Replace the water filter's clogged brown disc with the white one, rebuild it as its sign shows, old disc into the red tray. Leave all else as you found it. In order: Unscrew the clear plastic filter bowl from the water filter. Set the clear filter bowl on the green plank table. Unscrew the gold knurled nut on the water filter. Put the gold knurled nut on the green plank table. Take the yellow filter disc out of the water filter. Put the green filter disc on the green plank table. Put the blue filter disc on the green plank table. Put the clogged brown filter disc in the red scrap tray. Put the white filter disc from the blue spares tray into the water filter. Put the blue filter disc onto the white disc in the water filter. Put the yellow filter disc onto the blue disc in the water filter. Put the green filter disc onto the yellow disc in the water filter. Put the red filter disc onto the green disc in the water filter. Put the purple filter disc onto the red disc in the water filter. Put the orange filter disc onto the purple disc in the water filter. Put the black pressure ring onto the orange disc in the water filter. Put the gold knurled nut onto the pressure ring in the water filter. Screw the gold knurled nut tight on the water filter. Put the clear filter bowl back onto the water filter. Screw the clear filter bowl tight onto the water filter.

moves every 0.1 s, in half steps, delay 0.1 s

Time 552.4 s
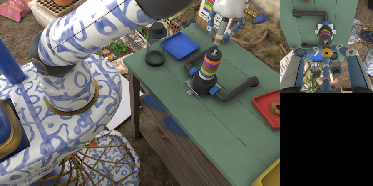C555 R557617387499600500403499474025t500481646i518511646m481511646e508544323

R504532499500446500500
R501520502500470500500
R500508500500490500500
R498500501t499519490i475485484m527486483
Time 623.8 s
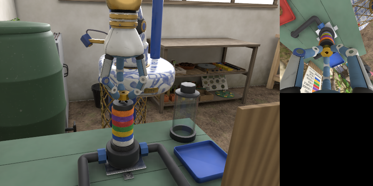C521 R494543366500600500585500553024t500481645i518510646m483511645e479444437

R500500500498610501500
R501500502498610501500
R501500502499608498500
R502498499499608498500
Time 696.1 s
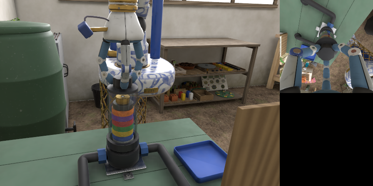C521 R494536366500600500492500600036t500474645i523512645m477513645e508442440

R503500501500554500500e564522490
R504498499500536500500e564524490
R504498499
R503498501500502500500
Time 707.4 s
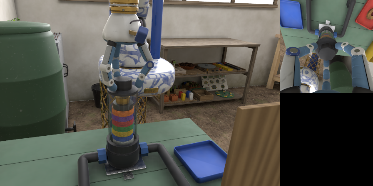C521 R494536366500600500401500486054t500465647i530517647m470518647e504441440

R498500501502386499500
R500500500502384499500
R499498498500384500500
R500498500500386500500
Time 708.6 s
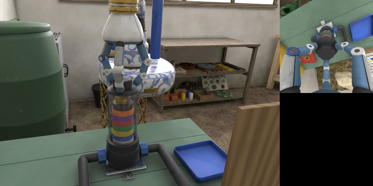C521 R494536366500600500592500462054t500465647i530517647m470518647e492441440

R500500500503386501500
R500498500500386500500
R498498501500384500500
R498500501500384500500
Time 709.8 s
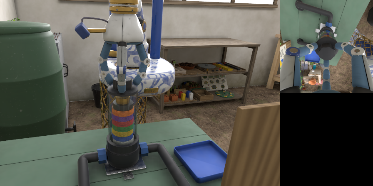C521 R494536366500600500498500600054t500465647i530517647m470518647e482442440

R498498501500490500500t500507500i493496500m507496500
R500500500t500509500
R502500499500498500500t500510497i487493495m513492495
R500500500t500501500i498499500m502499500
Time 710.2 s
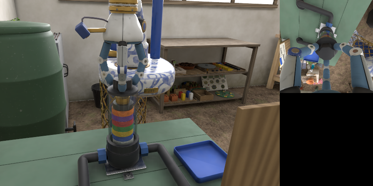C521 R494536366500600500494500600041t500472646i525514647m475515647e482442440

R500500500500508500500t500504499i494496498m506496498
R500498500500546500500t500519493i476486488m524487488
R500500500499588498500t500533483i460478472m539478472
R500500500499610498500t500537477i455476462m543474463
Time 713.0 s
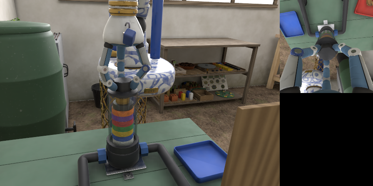C521 R494537366500600500414500551035t500476645i523513646m478514646e509443439

R500498500500570500500
R500498500500556500500
R500498500500542500500i453480463m539471464
R497496499500524500500i451482463m536470465
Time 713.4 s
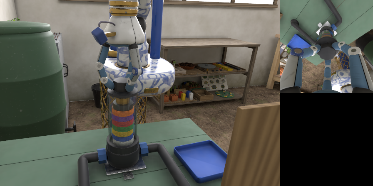C521 R495537366500600500450500586036t500476645i527509646m483518645e512444439

Ri450484463m534468466
hold
hold
R497498499500498500500t500519491i472488486m522483487
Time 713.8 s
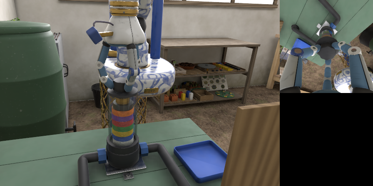C521 R495537366500600500455500589035t500476645i527509646m482517645e512444439

R497498499500494500500t500501500i500499500m501500500
Rt500499500i501500500m500501500
R497498499t500499500i501500500m499501500
Rt500499499i501500499m500501499
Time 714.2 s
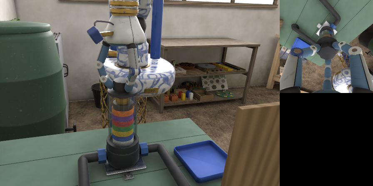C521 R495537366500600500453500588040t500473646i529510647m480518646e512443439

R498496501t500498499i502501499m499501499
R500474500500502500500t500491500i506506500m491503499
R499448503500506500500t500482501i509510501m483505500
R497432517t500480501i513512501m480506501
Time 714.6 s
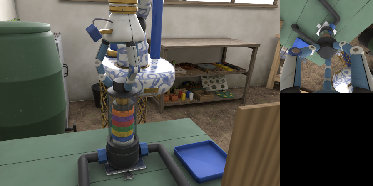C521 R494533366500600500454500589049t500468645i532513646m475520646e512442441

R491428536t500481501i514512501m481507501
R482442561t500485500i514510500m484507500
R476460585
R474472596
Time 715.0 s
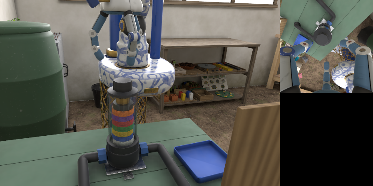C521 R492520376500600499455501590092t500445647i547526647m454528647e506434456

R474476596t500498500m498501500
R478482581
R483486563i500501500
R491492533
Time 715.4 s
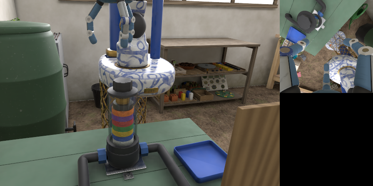C521 R487515394500600499455501589100t500442646i550528647m450529646e494429474

R497498509
hold
R500500500
hold
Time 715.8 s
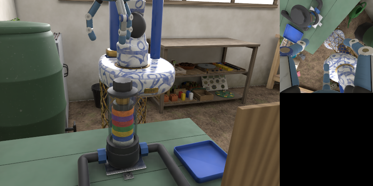C521 R486515397500600500455500589100t500442646i550529647m450529647e493429475

hold
hold
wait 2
R500500500500502500500
hold
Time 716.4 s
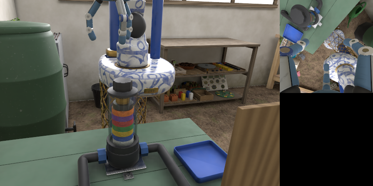C521 R486515397500600500456500590100t500442646i550529647m450529647e493429475

hold
hold
hold
hold
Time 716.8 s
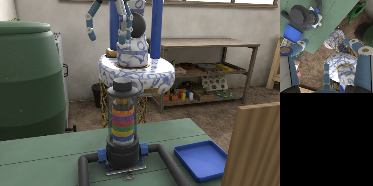C521 R486515397500600500456500590100t500442646i550529647m450529647e493429475

hold
hold
hold
hold
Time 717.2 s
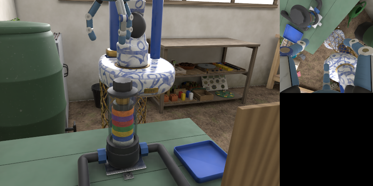C521 R486515397500600500456500590100t500442646i550529647m450529647e493429475

done
